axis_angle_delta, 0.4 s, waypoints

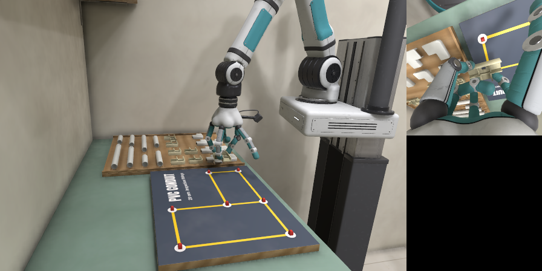R 400 165 79, 0 -1 -100, 86 52 0, 43, tips 0 -12 145, 111 -36 130, 28 39 146, -18 23 146, 20 6 93. Base. Camera 468 1035 387, 1 -96 -28, -100 -1 3

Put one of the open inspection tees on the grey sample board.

position: -6.3 13.3 -0.1; rotation: 0.94 0.33 0.08 0.6; gripper: 2.8; thumb: 0.0 0.8 -0.5; index: 0.1 0.0 -0.1; middle: -0.2 -0.4 0.0; ring: 0.5 -0.9 -0.5; little: 0.0 0.0 0.0
base: 0.0 0.0 0.0
